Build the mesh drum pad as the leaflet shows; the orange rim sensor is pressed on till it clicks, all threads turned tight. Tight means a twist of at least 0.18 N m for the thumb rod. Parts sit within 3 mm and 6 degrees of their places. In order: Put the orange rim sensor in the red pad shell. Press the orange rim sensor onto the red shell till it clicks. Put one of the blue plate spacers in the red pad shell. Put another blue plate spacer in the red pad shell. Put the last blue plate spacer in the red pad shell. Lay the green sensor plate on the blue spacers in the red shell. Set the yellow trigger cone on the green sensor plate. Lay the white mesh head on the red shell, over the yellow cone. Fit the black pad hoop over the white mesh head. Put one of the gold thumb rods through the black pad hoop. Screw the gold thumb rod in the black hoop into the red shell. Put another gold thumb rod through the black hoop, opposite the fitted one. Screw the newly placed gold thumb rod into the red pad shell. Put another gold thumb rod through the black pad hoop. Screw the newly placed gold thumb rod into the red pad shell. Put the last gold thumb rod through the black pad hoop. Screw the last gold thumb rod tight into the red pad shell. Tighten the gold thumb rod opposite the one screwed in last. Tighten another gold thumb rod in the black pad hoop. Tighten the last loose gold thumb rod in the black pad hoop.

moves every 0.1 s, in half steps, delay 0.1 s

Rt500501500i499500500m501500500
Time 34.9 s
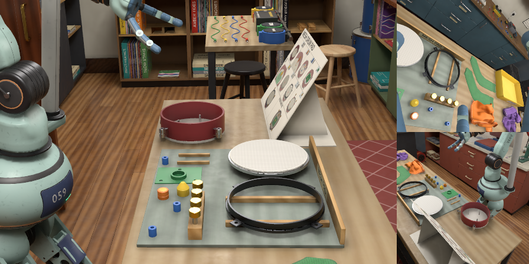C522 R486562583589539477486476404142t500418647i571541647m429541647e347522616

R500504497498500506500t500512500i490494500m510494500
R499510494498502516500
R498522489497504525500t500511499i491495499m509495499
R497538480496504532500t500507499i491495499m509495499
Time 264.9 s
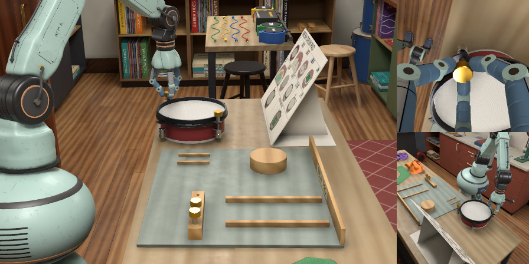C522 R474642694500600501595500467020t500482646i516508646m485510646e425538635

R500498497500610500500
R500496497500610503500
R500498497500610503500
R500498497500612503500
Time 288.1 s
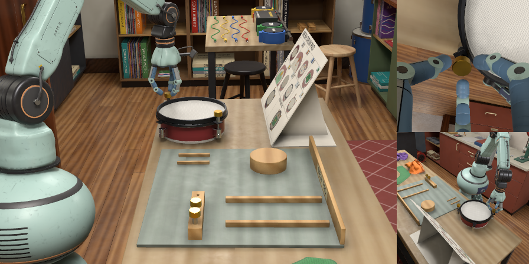C522 R474639693501600501471501404032t500475646i521512646m479512646e424537634

R506472455507470490500
R509484437508468489500
R508490424508466486500
R510490418505466484500
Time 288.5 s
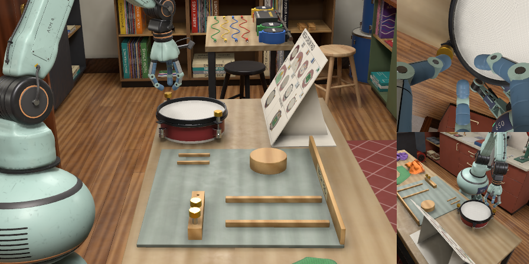C522 R476633684506600507491508401033t500475646i521512647m479512646e419529625

R511490411503468482500
R510492408501468481500
R511494407499468482500
R512496402496468482500
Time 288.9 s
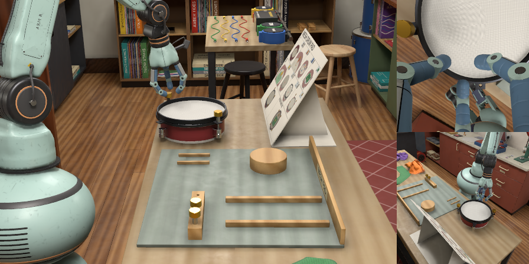C522 R478631666516598514517511402033t500475646i521512647m479512646e411522614

R512496402491470481500
R513496398489468482500
R513498398487468483500
R514498396485470484500
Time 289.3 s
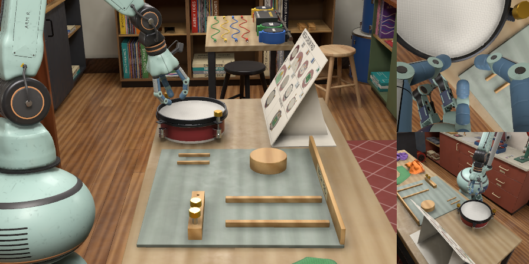C522 R481630645526595515541504409033t500475646i521512647m479512646e404518605

R514498396481470486500
R514500396479470487500
R514502396479472492500
R515500395476472495500
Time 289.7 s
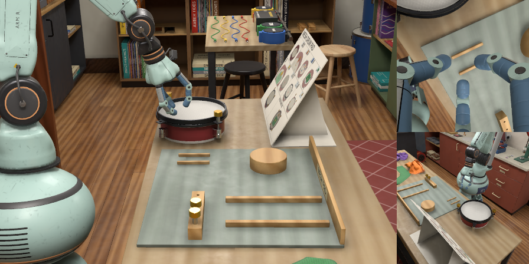C522 R485630622533594512560489421033t500475646i521512647m479512646e399517600

R517500393475470497500
R516502397476470499500
R517504396476470502500
R517504396476470505500
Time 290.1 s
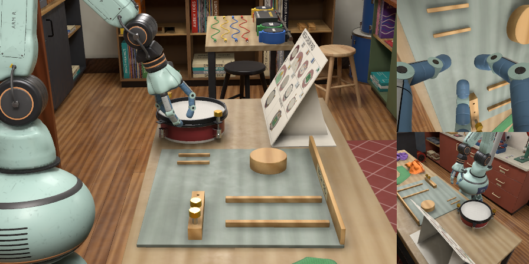C522 R488630600534594504575475439033t500475646i521512647m479512646e400517599

R517504396477470508500
R516504397480470510500
R516506397482470514500
R516506400484470515500
